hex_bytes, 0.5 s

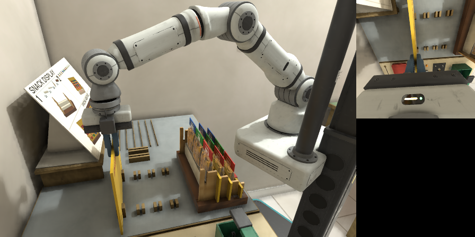R -171 339 481, 0 100 0, 97 0 23, 6. Base. Camera 537, 0 45 89, 100 0 0

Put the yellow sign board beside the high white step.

8108A1567800800800FFF800800800
